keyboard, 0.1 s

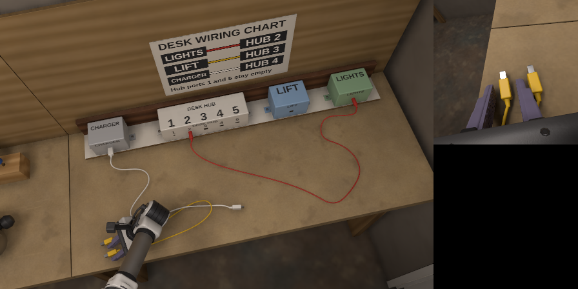R -387 1165 232, -68 66 -31, -41 0 91, 30. Base. Camera 1180, -6 89 45, 100 6 0

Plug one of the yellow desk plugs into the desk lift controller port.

> x29
